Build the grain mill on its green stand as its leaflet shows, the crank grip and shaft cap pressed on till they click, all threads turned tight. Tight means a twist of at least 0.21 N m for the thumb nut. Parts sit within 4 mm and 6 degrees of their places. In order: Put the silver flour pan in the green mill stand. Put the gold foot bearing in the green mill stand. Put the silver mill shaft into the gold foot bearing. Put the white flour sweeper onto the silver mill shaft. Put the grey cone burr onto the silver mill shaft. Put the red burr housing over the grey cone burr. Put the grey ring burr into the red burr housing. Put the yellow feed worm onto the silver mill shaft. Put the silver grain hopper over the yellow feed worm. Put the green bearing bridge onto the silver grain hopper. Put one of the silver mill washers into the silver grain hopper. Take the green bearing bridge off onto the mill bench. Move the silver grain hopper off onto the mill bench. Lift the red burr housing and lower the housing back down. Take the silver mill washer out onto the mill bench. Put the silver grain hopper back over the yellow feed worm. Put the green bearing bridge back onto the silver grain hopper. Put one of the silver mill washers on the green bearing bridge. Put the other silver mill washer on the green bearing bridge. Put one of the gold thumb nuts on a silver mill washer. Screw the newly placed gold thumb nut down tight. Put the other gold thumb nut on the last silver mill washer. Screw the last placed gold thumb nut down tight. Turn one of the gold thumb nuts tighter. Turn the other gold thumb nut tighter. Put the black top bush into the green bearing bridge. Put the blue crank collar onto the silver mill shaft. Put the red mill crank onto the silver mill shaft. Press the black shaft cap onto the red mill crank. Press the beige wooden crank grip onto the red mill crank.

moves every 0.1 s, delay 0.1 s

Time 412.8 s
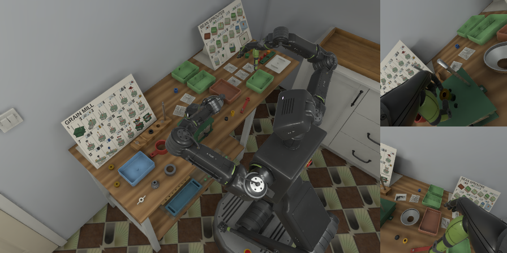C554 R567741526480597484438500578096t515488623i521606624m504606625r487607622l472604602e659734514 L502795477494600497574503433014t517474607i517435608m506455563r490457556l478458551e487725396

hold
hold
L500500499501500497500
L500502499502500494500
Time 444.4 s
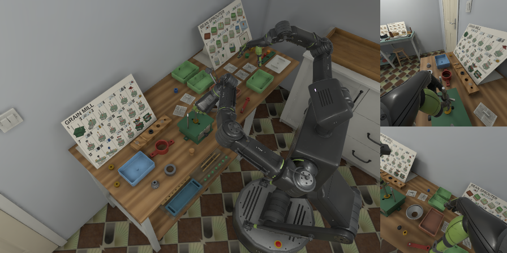C554 R571741529485597479420500560096t515488623i521606624m504606625r487607622l472604602e662734541 L503774477462587532562498579009t516471624i515439626m507455565r490458558l479459553e535728407

L500531499e499512503
L501530499e498516502
L501527499e497521502
L500523498e497522502
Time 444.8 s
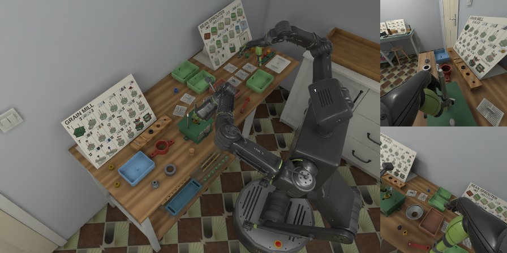C554 R571741529485597479420500560096t515488623i521606624m504606625r487607622l472604602e662734541 L503788477462587532562498579009t516471624i515439626m507455565r490458558l479459553e533735408

L500516498e498517501
L500509498
L500503499
hold
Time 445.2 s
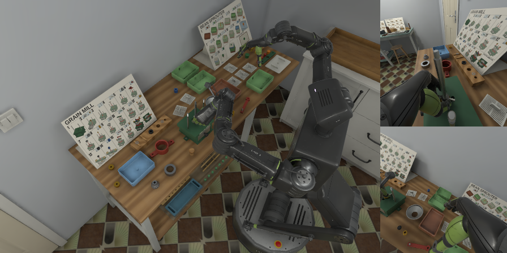C554 R571741529485597479420500560096t515488623i521606624m504606625r487607622l472604602e662734541 L503796477462587532562498579009t516471624i515439625m507455565r490458558l479459553e532742408

L501500499
hold
hold
hold
